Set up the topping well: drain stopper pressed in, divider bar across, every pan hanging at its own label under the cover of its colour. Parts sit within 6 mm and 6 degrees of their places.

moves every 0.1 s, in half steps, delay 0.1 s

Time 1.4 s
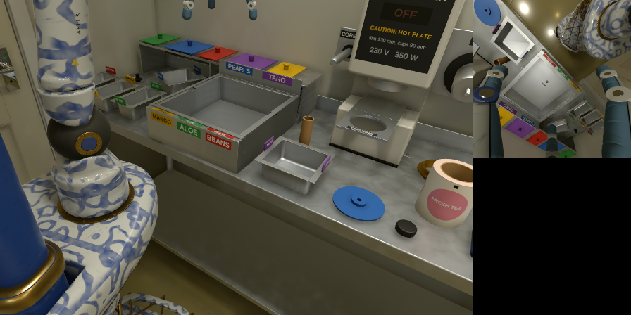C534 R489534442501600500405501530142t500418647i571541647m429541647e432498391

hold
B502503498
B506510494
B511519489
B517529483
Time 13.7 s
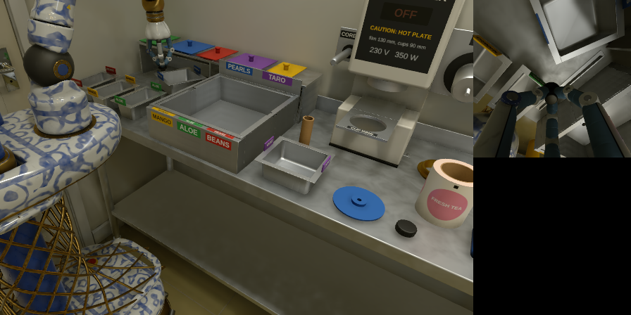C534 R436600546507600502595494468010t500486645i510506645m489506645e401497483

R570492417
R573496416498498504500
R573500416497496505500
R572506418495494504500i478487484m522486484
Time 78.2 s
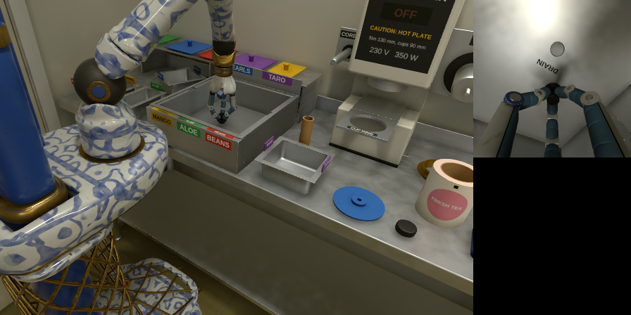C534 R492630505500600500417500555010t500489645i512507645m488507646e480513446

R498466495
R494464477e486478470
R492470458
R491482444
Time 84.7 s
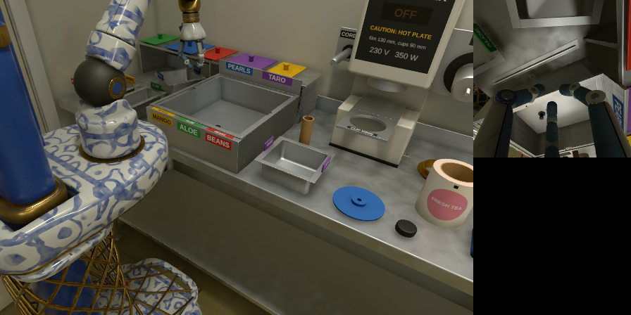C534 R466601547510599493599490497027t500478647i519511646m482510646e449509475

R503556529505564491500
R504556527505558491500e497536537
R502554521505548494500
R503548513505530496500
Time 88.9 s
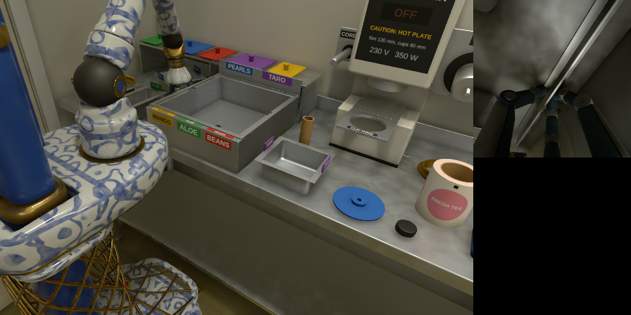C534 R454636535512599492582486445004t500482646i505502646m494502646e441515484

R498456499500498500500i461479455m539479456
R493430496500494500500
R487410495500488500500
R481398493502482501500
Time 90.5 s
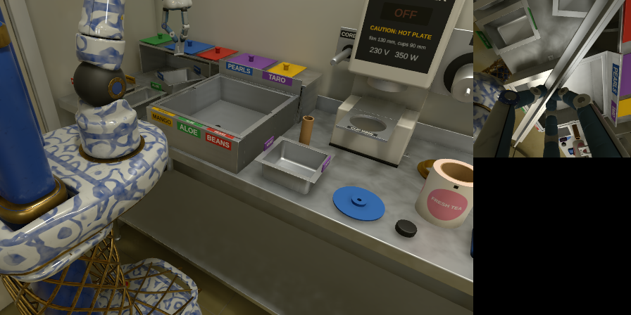C534 R459571526508600495598493518003t500482647i504501645m495501645e437493451

R594536454496446512500
R583548448501450507500
R574558444504454505500
R570562442504458505500
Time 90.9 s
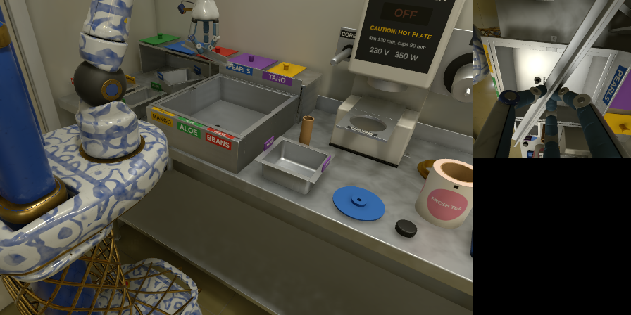C534 R479579516502600494583502556003t500482646i504501645m495501645e445494449

R568564443507460504500
R561568448507464504500
R548566455506470501500
R530556473503482499500
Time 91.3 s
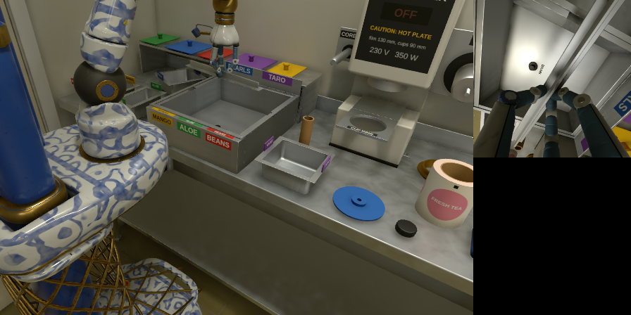C534 R494593504500600499563501578003t500482646i504501645m495501645e451495446

R513542489500492500500
R504522497
hold
R498498499501500498500
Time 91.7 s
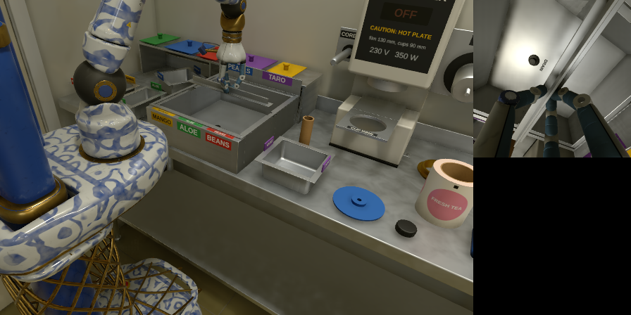C534 R498603501500600500556500583003t500482646i504501645m495501645e455497446

hold
hold
R503510504
R504520506
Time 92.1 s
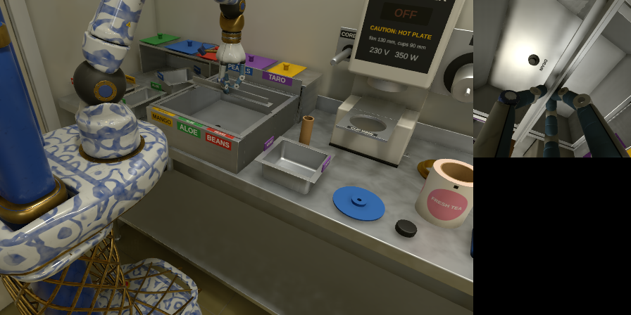C534 R498603501500600500556500583003t500482647i504501645m495501645e455497446

R504526506
R501524503
R500520500500498500500
R500512500
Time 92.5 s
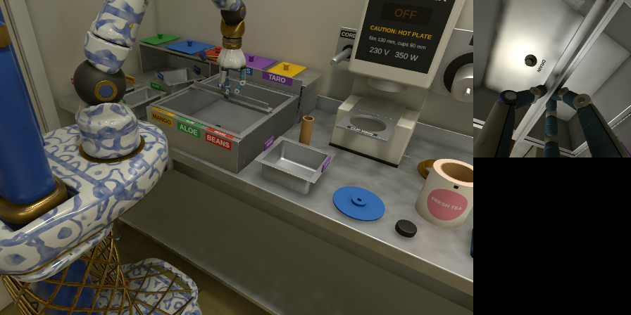C534 R498608502500600500556500583003t500482647i504501645m495501645e458499448

R500506500
hold
hold
R498504499
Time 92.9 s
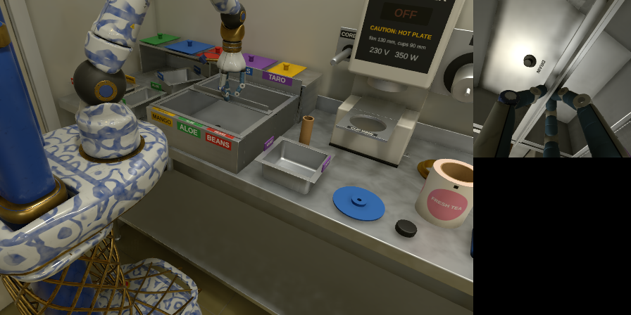C534 R498610502500600500555500584003t500482647i504501645m495501645e459499449

R496510495
R495510493
R493510492
R496508494
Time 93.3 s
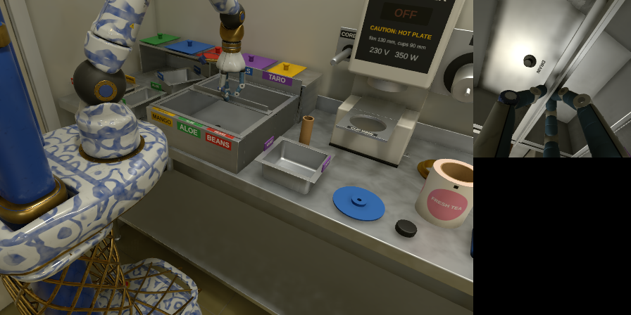C534 R498610501501600500555499584003t500482646i504501645m495501645e458499449

R496504494
R499504497
R502504501
hold
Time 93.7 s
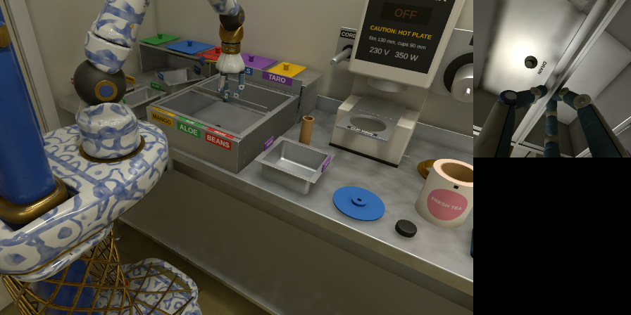C534 R498611501501600500555500584002t500482646i504502645m495502645e458499449

hold
R500504500t500536475i462479457m538479458
R500502500t500518490i478488481m522488481
Rt500478504i515509504m485510504
R500500500t500447502i558534504m447532505
R497484501t500444500i557534504m440536502
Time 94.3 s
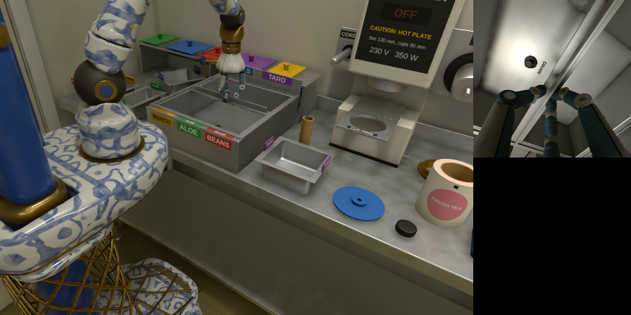C534 R498611501500600500555500583010t500477647i507503645m492503645e458499449

R491470504500496500500t500453495i562536497m440536497
R470468518500486500500t500482496i534520491m468519492
R444466530499474502500t500495499i512507495m490506496
R423474539501464503500t500502501i500500499m501499500
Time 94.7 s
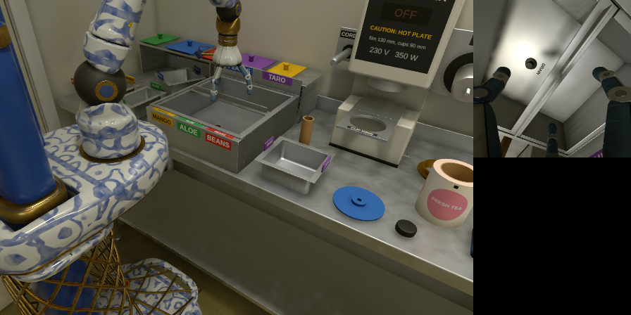C534 R493605504500600500549500587142t500422646i569540646m432540645e455497448

R413482547501458503500i496498502
R407486549501456503500t500501500
R405488548501454503500i498499501
R405490545501454503500
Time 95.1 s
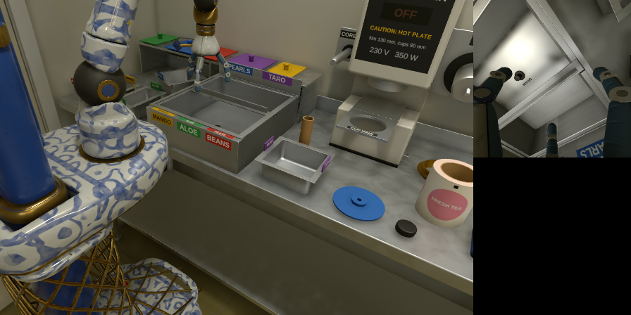C534 R474601514499600500520500598137t500424647i566538647m434538646e449496449

R404492543501456503500e493502514
R403496540501456503500
R402498537501456503500
R399500534501456503500
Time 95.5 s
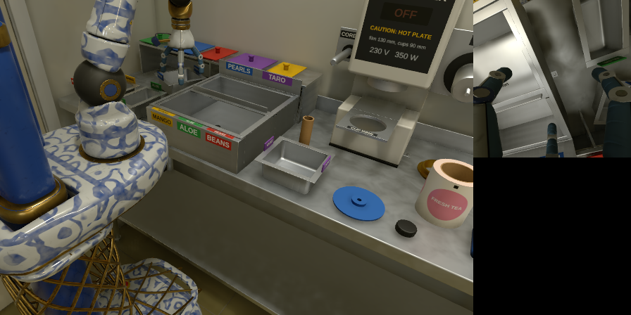C534 R453600523498600500486500599136t500424647i565538647m434538646e447496452

R398504528502456501500
R400508525502458501500
R399510522502458501500
R397512521503458499500
